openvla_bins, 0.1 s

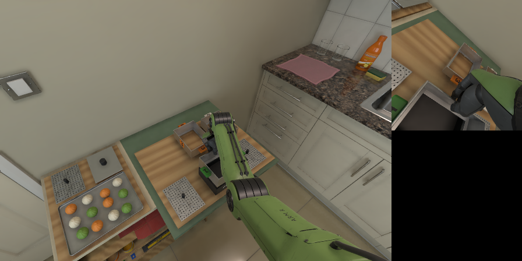R 82 95 853, 29 80 53, -49 -35 80, 0, tips 15 39 124, 25 53 126, 6 54 125, -10 43 56. Base. Camera 821, 0 -67 -74

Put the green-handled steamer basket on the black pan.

129 129 129 128 128 128 0 128 128 128 128 128 128 128 128 128 128 128 128 128 128 128
